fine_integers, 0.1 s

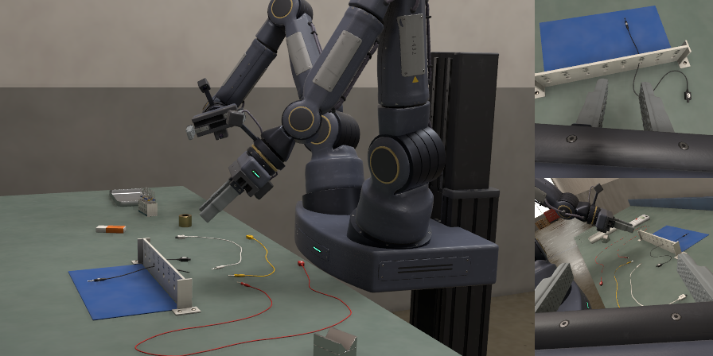R 334 -227 226, 23 97 -7, 92 -24 -32, 110. L 428 200 126, 71 -10 -69, -15 -99 -1, 33. Camera 645 1383 397, -26 -95 -17, -97 26 2
33413,-22653,22605,-15424,-8604,-11111,11000,42793,19963,12583,28367,-2190,12046,3264

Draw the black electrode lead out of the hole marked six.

33425,-22671,22603,-15421,-8614,-11114,11000,44064,18312,10124,29200,-1732,10469,3264
